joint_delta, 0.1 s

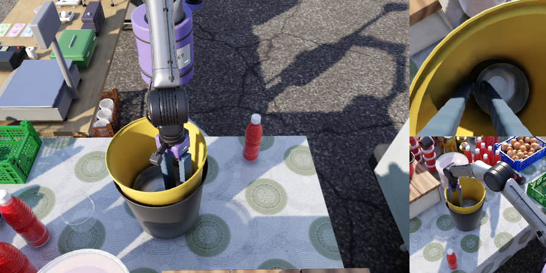R joints 32 57 67 0 56 42, 779 -470 155, 0 0 -100, -96 -27 0, 17. Torso joints 295. Camera 1262 -748 1086, -52 41 -75, 63 78 0

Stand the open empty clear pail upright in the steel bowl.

R501486494502519499500
